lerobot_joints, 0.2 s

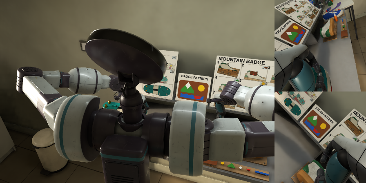R joints 86 81 -87 136 50 -60 55, 509 -299 291, 1 -1 -100, 99 17 1, 9, tips 24 38 133, 26 79 135, 8 55 93. L joints 102 57 -114 112 98 -35 -23, 576 153 206, -1 0 -100, -34 94 1, 4, tips 26 -40 134, 27 -72 136, 9 -56 79. Torso joints 557. Base. Camera -634 -244 1216, 79 26 -56, 24 -97 -10
{"right_j1.pos": 85.5, "right_j2.pos": 81.5, "right_j3.pos": -87.3, "right_j4.pos": 136.4, "right_j5.pos": 49.7, "right_j6.pos": -59.6, "right_j7.pos": 55.5, "right_grip.pos": 8, "right_thumb_x.pos": 23.9, "right_thumb_y.pos": 37.5, "right_thumb_z.pos": 133.5, "right_index_x.pos": 26.2, "right_index_y.pos": 79.1, "right_index_z.pos": 135.1, "right_middle_x.pos": 8.4, "right_middle_y.pos": 54.7, "right_middle_z.pos": 92.6, "left_j1.pos": 101.8, "left_j2.pos": 56.8, "left_j3.pos": -113.6, "left_j4.pos": 112.5, "left_j5.pos": 97.6, "left_j6.pos": -34.6, "left_j7.pos": -22.7, "left_grip.pos": 3, "left_thumb_x.pos": 25.9, "left_thumb_y.pos": -40.2, "left_thumb_z.pos": 133.6, "left_index_x.pos": 26.8, "left_index_y.pos": -72.2, "left_index_z.pos": 136.0, "left_middle_x.pos": 8.8, "left_middle_y.pos": -56.2, "left_middle_z.pos": 78.7, "t1.pos": 557.0, "forward.pos": 0.0, "left.pos": 0.0, "turn_left.pos": 0.0}

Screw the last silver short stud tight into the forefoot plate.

{"right_j1.pos": 85.5, "right_j2.pos": 81.5, "right_j3.pos": -87.3, "right_j4.pos": 136.4, "right_j5.pos": 49.7, "right_j6.pos": -59.5, "right_j7.pos": 55.4, "right_grip.pos": 8, "right_thumb_x.pos": 23.2, "right_thumb_y.pos": 36.9, "right_thumb_z.pos": 133.5, "right_index_x.pos": 26.2, "right_index_y.pos": 79.1, "right_index_z.pos": 135.1, "right_middle_x.pos": 8.1, "right_middle_y.pos": 54.6, "right_middle_z.pos": 91.9, "left_j1.pos": 101.7, "left_j2.pos": 56.8, "left_j3.pos": -113.5, "left_j4.pos": 112.5, "left_j5.pos": 97.5, "left_j6.pos": -34.5, "left_j7.pos": -23.0, "left_grip.pos": 0, "left_thumb_x.pos": 26.6, "left_thumb_y.pos": -59.5, "left_thumb_z.pos": 123.6, "left_index_x.pos": 31.0, "left_index_y.pos": -54.0, "left_index_z.pos": 124.9, "left_middle_x.pos": 8.8, "left_middle_y.pos": -56.2, "left_middle_z.pos": 78.6, "t1.pos": 557.0, "forward.pos": 0.1, "left.pos": 0.0, "turn_left.pos": 0.0}
